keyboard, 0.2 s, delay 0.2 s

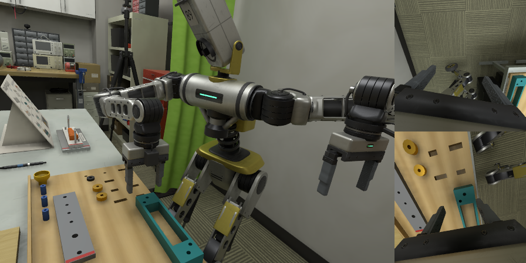R -108 342 559, 0 100 0, 83 0 56, 72. L 353 235 453, 0 100 0, -95 0 -32, 110. Base. Camera 441, 3 30 95, 99 -11 0

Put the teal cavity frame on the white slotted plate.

R> d23 f10 s25
